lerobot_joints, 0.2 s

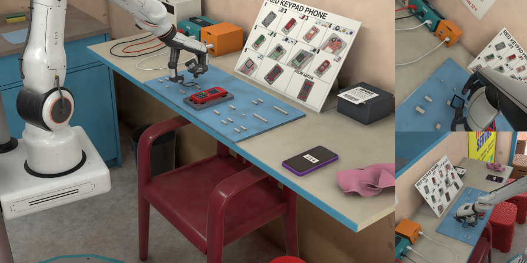R joints -28 8 119 -49 28 44, 582 224 25, 2 -10 -99, 99 15 0, 23, tips 24 35 155, 24 98 156, 9 62 105, -14 57 94, -30 56 85. Torso joints 449. Base. Camera -131 -1332 791, 37 79 -49, 90 -44 -2
{"j1.pos": -28.2, "j2.pos": 8.3, "j3.pos": 118.7, "j4.pos": -49.3, "j5.pos": 28.5, "j6.pos": 44.5, "grip.pos": 17, "thumb_x.pos": 23.7, "thumb_y.pos": 35.5, "thumb_z.pos": 154.7, "index_x.pos": 23.8, "index_y.pos": 97.7, "index_z.pos": 156.1, "middle_x.pos": 9.2, "middle_y.pos": 61.7, "middle_z.pos": 105.5, "ring_x.pos": -14.2, "ring_y.pos": 57.3, "ring_z.pos": 94.0, "little_x.pos": -30.3, "little_y.pos": 55.8, "little_z.pos": 84.7, "t1.pos": 448.9, "forward.pos": 0.0, "left.pos": 0.0, "turn_left.pos": 0.0}

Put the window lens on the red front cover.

{"j1.pos": -28.0, "j2.pos": 9.1, "j3.pos": 119.1, "j4.pos": -50.7, "j5.pos": 27.4, "j6.pos": 46.5, "grip.pos": 17, "thumb_x.pos": 23.1, "thumb_y.pos": 35.8, "thumb_z.pos": 154.7, "index_x.pos": 23.3, "index_y.pos": 97.8, "index_z.pos": 156.0, "middle_x.pos": 9.1, "middle_y.pos": 62.2, "middle_z.pos": 105.2, "ring_x.pos": -14.2, "ring_y.pos": 56.9, "ring_z.pos": 93.9, "little_x.pos": -30.0, "little_y.pos": 55.4, "little_z.pos": 84.6, "t1.pos": 448.9, "forward.pos": -0.1, "left.pos": -0.2, "turn_left.pos": 0.0}
